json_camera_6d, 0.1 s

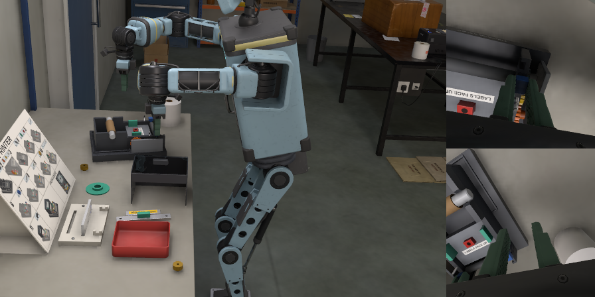R -401 -253 2185, -7 89 44, -1 -44 90, 30. L -256 -67 2059, -7 90 44, 26 44 -86, 15. Base. Camera 959, 7 -90 -44
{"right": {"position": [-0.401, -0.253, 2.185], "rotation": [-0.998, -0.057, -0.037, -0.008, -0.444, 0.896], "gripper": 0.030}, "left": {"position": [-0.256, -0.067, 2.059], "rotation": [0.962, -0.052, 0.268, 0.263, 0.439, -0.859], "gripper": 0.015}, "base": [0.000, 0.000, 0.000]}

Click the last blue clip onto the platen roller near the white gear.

{"right": {"position": [-0.402, -0.253, 2.185], "rotation": [-0.998, -0.056, -0.037, -0.008, -0.444, 0.896], "gripper": 0.030}, "left": {"position": [-0.256, -0.064, 2.060], "rotation": [0.962, -0.053, 0.267, 0.263, 0.439, -0.859], "gripper": 0.000}, "base": [0.000, 0.000, 0.000]}
